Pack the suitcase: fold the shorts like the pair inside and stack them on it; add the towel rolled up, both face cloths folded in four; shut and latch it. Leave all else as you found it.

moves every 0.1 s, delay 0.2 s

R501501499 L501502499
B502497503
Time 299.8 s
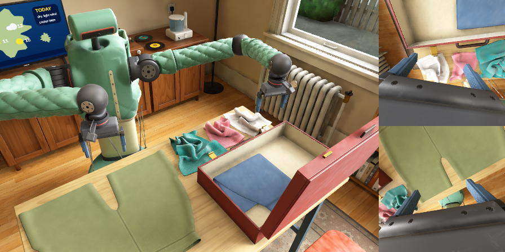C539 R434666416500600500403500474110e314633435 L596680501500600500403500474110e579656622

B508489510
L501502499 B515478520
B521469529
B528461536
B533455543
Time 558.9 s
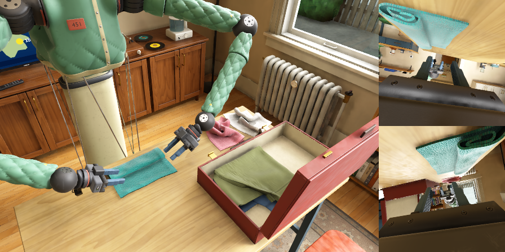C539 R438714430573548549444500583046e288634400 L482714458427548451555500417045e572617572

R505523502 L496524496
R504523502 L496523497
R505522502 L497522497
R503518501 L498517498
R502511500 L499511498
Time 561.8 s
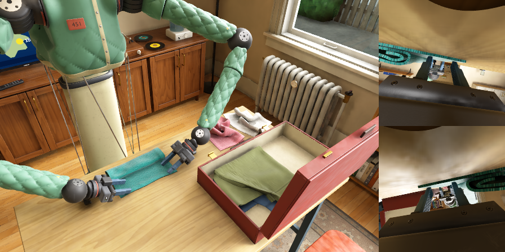C539 R441731432573548549444500583046e293645404 L478731457427548451556500417045e567630568

L501504499500500500492
R500504499500501501504
R500505499500501501496 L500504500501500500493
hold
R500504499
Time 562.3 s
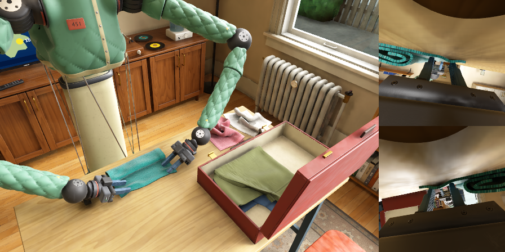C539 R441731432573548548445500583039e293646404 L479731456427548451556500417030e567630568

hold
R500504499500500500492 L500505500500500499494
hold
R500505500499500501494 L501504500501500500493
hold
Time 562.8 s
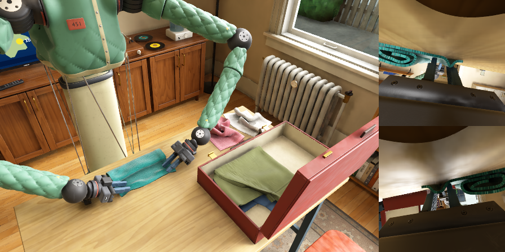C539 R441731432574547549445500583024e293646405 L478731456427548451556500417025e567630568

R500504499500500501493 L501504499500500500493
hold
R500505499500500501496 L500505500501500499496
hold
hold
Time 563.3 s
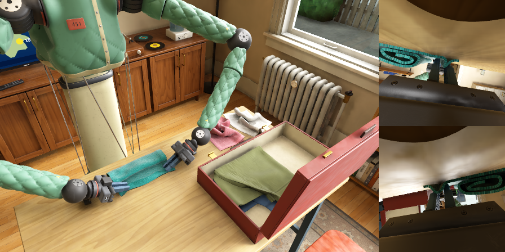C539 R441731432573548548445500583007e293646404 L479731456427547451556500417007e567630568

L500504500
R500504499
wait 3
R500505500
hold
R500504499 L500505500
hold
hold
L500504500
R500505499
hold
L500505500
hold
R500504500 L500504500
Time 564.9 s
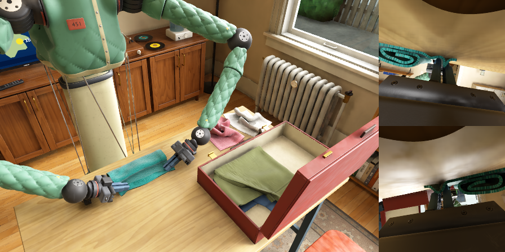C539 R441731432573548548445500583007e293646404 L479731456427548451556500417006e567630568

hold
R500505499
hold
L500505500
hold
R500504499
L500504500
hold
R500505500
L500505500
R500504499
L500504500
hold
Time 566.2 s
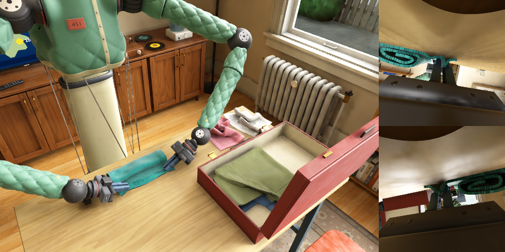C539 R441731432573548548445500583007e293646404 L479731456427548451556500417006e567630568

R500505499
hold
L500505500
hold
R500504500
hold
R500505499 L500504500
hold
hold
hold
L500505500
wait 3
L500504500
hold
hold
R500504499 L500505500
hold
hold
R500505499 L500504500
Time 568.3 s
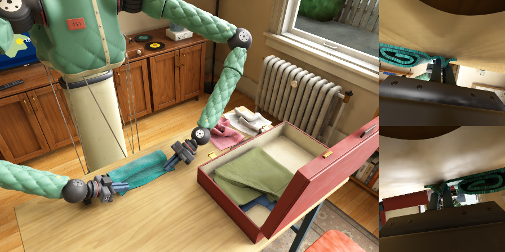C539 R441731432573548549445500583007e293646404 L478731456427548451556500417006e567630568

hold
L500505500
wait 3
R500500499500500500500 L500500500500500501500
R500494499501500499500 L500495500499500502500
R501488499501500498500 L500488501499500502500
R501482499502499497495 L500482501498500503500
R500479499504500495500 L500479499496500505500
R500479498505500493500 L500479499495500507500
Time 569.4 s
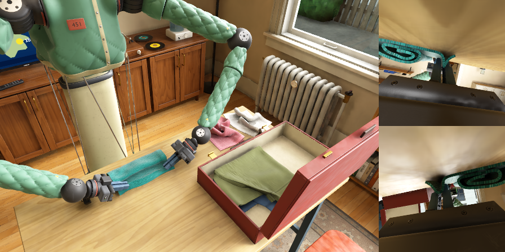C539 R441727432574546549445500583006e291645405 L479727457426545450556500417006e568629572

R501479498505500492500 L501479499495500508500
R502479499506500492500 L501479498495500508500
R501480499506500492500 L501479498494500508500e498504520
R501480498505500492500 L501479498494500508500
R501479498505500493500 L501479498495500508500
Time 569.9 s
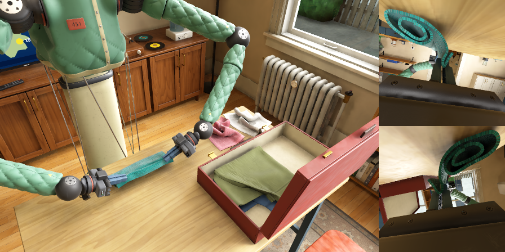C539 R441714432579531553444500583004e285649410 L478714456421531447556500417006e567633581

R501479499505500493500e488500507 L501479499496500507500
R501479499505500493500 L501479499496500506500
R501480499504500494500 L501480498496500506500
R501480499504500494500 L501480498496500506500
R501480499504500494500 L501480498496500506500
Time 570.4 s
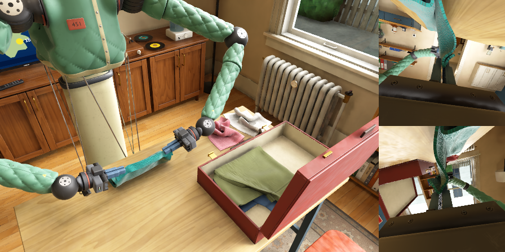C539 R442701431582516555444500583004e281651413 L479701456418516445556500417006e566635587

R502479498504500494500 L501480498496500506500
R502480498504500495500 L501480499496500506500e500498512
R501485499504500496500 L502484499497500505500e501496511
R501490498503500497500 L501490499498500504500e500498510
R501495498 L501495499
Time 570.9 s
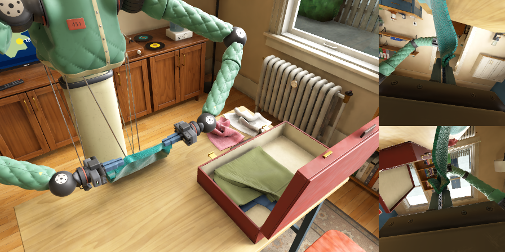C539 R442689431583504556444500583004e279652416 L479689456417503444556500417006e565635590

R500499499501500499500 L501500498499500501500
hold
L500502499
R501502499
hold
